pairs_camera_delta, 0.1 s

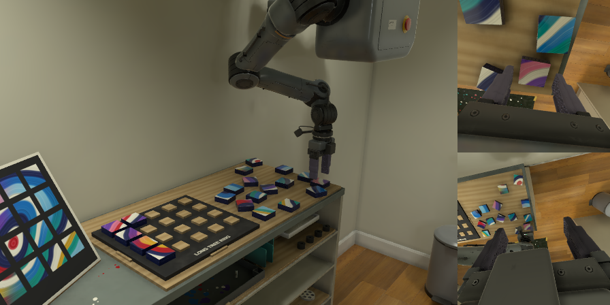R 186 -436 1586, -1 95 31, 66 -22 71, 94. L 317 70 1490, -1 95 30, 70 -21 69, 64. Base. Camera 577, 1 -95 -31

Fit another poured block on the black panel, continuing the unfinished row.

R: position x=+0 y=+0 z=+0 | L: position x=-1 y=+4 z=+1 rotation rx=+0.1 ry=+0.0 rz=-0.2 | base forward=+0 left=+0 turn_left=+0.0
